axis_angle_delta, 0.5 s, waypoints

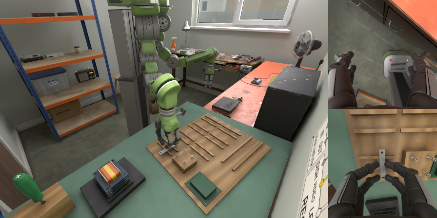R 256 -576 913, 1 0 -100, 76 -66 1, 10, tips 19 -14 146, 18 13 146, -18 13 146, -18 -13 146. L 449 251 846, 0 0 -100, 0 -100 0, 126, tips 18 74 147, 18 -74 147, -18 -74 147, -18 74 147. Base. Camera 349 -1036 1378, -19 82 -54, 98 21 -3

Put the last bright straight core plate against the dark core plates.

right position: 0.1 -0.1 1.5; rotation: 0.06 0.04 1.00 2.8; gripper: 2.2; thumb: 0.0 -0.7 0.0; index: 0.0 0.8 0.1; middle: 0.0 0.8 0.0; ring: 0.0 -0.8 0.0
left position: 0.0 0.0 0.0
base: 0.0 0.0 0.0
